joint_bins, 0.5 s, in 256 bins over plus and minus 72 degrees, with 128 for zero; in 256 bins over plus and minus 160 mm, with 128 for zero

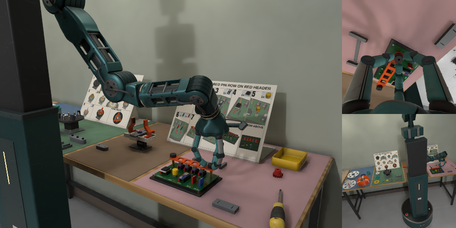R joints 85 31 67 39 -89 104, 188 -477 66, -1 0 -100, -99 11 0, 25, tips 0 -21 152, 18 10 153, -18 10 152. Torso joints 737. Base. Camera -536 -793 414, 82 52 -24, 53 -85 -2

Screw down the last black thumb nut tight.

126 152 80 117 99 52 39 128 130 128 126 127 128 129 128 128 128 128 128 128
